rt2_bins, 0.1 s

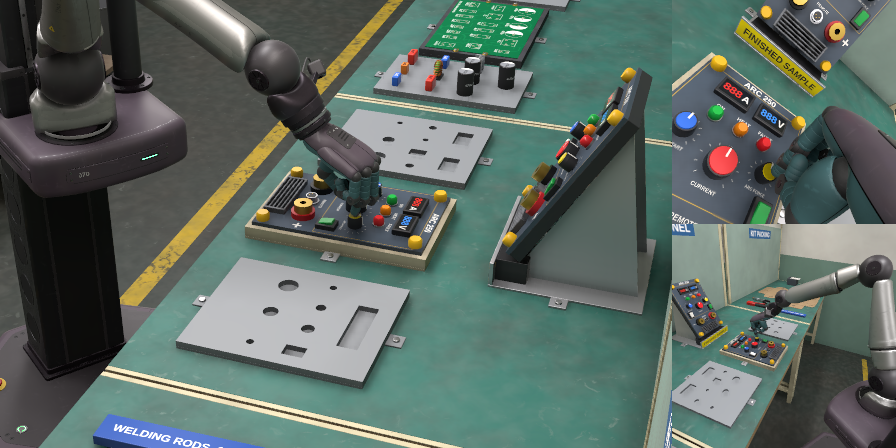R 596 206 62, 0 0 -100, 80 60 0, 0, tips 21 44 80, 17 50 125, 6 44 74, -10 40 66, -22 39 59. Base. Camera 1744 -600 870, -71 48 -51, 56 83 0

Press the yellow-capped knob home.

0 128 128 126 128 128 128 255 128 128 128 128 128 128 128 128 128 128 128 128 128 128 128 128 128 128
